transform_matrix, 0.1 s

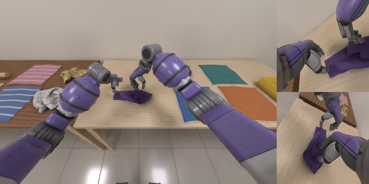R 568 -6 893, -9 -25 -96, 33 91 -27, 30, tips 15 25 124, 21 69 125, 4 69 125, -12 69 122. L 589 147 865, 1 0 -100, -100 0 -1, 50, tips 14 -14 124, 21 -79 125, 4 -79 126, -13 -80 121. Base. Head 0 48. Camera 172 0 1290, 67 0 -74, 0 -100 0
right matrix: -0.940 0.329 -0.090 0.568 0.341 0.905 -0.253 -0.006 -0.001 -0.269 -0.963 0.893; gripper: 0.030; thumb: 0.015 0.025 0.124; index: 0.021 0.069 0.125; middle: 0.004 0.069 0.125; ring: -0.012 0.069 0.122
left matrix: -0.001 -1.000 0.005 0.589 -1.000 0.001 0.000 0.147 0.000 -0.005 -1.000 0.865; gripper: 0.050; thumb: 0.014 -0.014 0.124; index: 0.021 -0.079 0.125; middle: 0.004 -0.079 0.126; ring: -0.013 -0.080 0.121
base: 0.000 0.000 0.000
head: 0.002 0.837

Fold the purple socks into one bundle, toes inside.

right matrix: -0.937 0.337 -0.092 0.567 0.349 0.905 -0.244 -0.009 0.002 -0.261 -0.965 0.894; thumb: 0.015 0.024 0.124; middle: 0.004 0.070 0.125; ring: -0.012 0.070 0.122
left matrix: -0.027 -1.000 0.005 0.589 -1.000 0.027 0.000 0.148 0.000 -0.005 -1.000 0.866; thumb: 0.015 -0.014 0.124; middle: 0.004 -0.080 0.126
